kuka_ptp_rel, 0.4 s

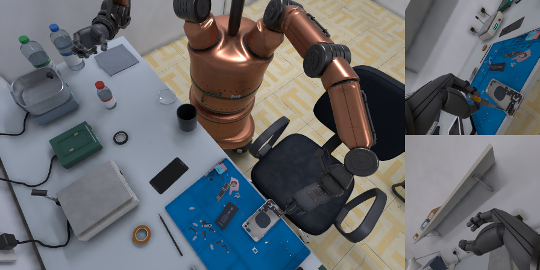R joints 31 -1 -4 132 136 62 -79, 464 -349 384, 79 60 15, 59 -80 12, 29, tips 13 18 105, 20 60 105, 5 60 105, -9 34 55. L joints 9 65 -13 34 43 59 -90, 713 218 118, 22 -11 -97, -56 80 -21, 5, tips 7 -30 102, 18 -47 105, 5 -49 106, -8 -26 62. Torso joints 40. Camera 874 -42 793, -47 -3 -88, -13 99 3

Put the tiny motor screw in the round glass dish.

R: GRIP(29.7)
L: PTP_REL {A1 -0.11, A2 -0.21, A3 -0.05, A4 -0.12, A5 -0.13, A6 0.22, A7 0.30}
L: GRIP(0.0)
